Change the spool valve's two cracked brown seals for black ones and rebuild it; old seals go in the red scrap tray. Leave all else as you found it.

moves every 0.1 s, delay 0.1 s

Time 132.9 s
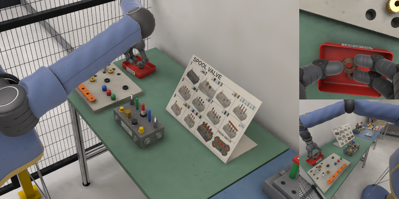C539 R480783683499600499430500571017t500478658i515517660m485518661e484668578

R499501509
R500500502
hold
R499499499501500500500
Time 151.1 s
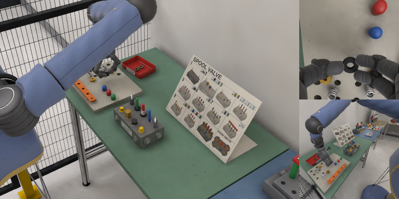C539 R444780651500600500418500443017t500480658i515520660m485519660e490645564

R519487466500495500500
R523484459500495500500e521484461
R525483456500494500500e520482458
R526482456499494500500e520484456
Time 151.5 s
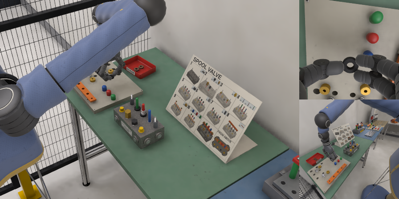C539 R453775636500600501422500437017t500480658i515520660m485519660e499638547

R526483456499494500500e520486454
R526483456499494500500t500504498e518487453
R526482456499494500500i500496498m500496498e516487452
R526483456499494500500t500505498e514488451
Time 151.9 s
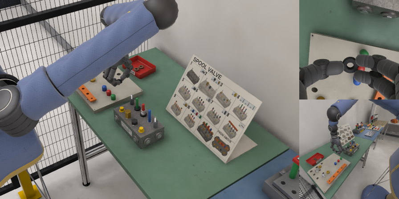C539 R465767617500600501428500430017t500480658i515520660m485519660e507631526

R526482456499494499500e512489450
R526482455499493499500e511490448
R526483455499493500500e509492447
R526485455499494500500e508494446
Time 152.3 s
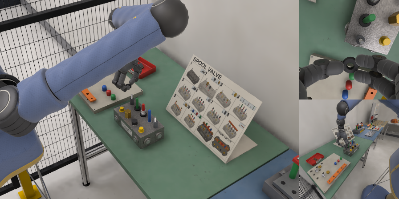C539 R476760597500600501436501424017t500480658i515520660m485519660e512626502

R527488454499494500500e506497446
R527494455499494500500
R527501455499494499500
R525506458499494499500e513526451
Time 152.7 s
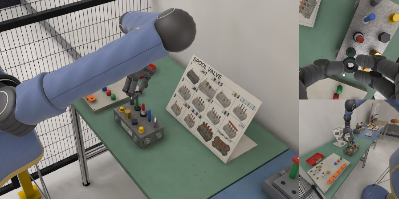C539 R489757577500600501443500418017t500480658i515520660m485519660e515627478

R521508463499495500500e512529458
R516508473499497500500
R510504483499498499500
R503501492
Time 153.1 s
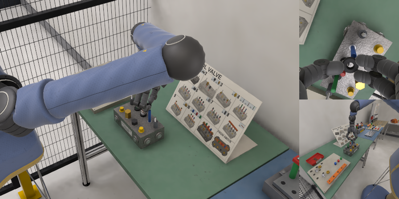C539 R498761563499600501448500414017t500480658i515520660m485519660e518635463

Rt500503498i500497499m500497499
hold
R499499500
R499500500
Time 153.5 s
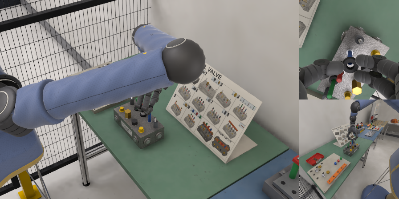C539 R498761562500600500449500414017t500480658i515520660m485519661e518635463

R498503500
R498506501
R498509501
R498512501
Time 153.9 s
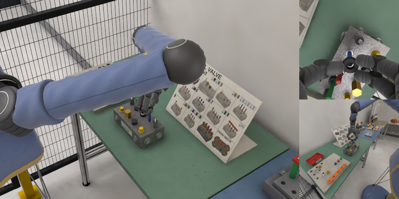C539 R498763562500600500449500414017t500480658i515520660m485519661e519636464

R499518500
R499523500e506514504
R499525500
R498523500e509523502
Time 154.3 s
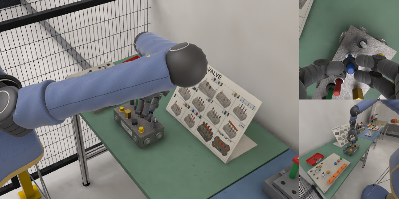C539 R498772562500600500449500414017t500480658i515520660m485519661e521642467

R498517500e509525497
R498510500e507521496
R499504500
hold
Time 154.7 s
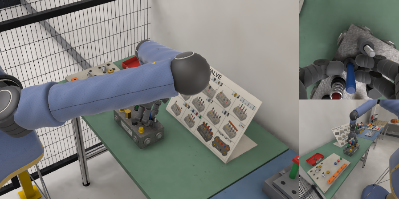C539 R498779562500600500449500414017t500480658i515520660m485519660e524649467

Rt500504498i500496498
Rm500496498
Ri500497499m500497499
Rt500501500i500499500m500499500
Rt500499500i500501500m500501500
Rt500497500i500502500m500502500
Rt500496500i500504500m500504500
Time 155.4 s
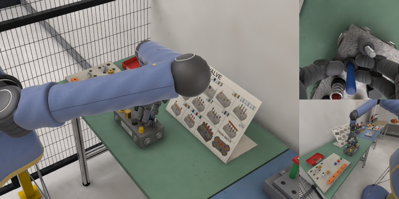C539 R498779562500600500449500414018t500480658i515520660m485520660e524649467

R498499500t500496500i500503500
Rm500503500
hold
R499497500t500497501i500503500m500503500
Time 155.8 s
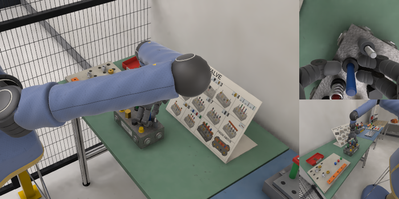C539 R498780562500600500449500414025t500476658i515523660m485524660e524649467

R499493500
R498487500i500502500
R498479500t500499500
R499471500
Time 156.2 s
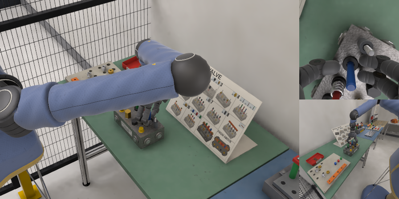C539 R498776562500600500449500414030t500473659i515526660m485526660e523647466

R499468500
R498469500e494485492
R498476501e495488495
R499484501e497493496
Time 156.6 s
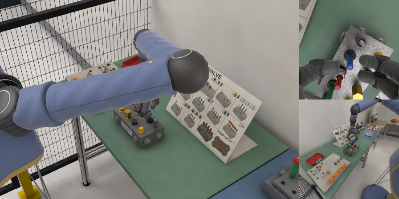C539 R498763562500600500449500414031t500473659i515526660m485526661e520640462

R499492500
hold
hold
hold
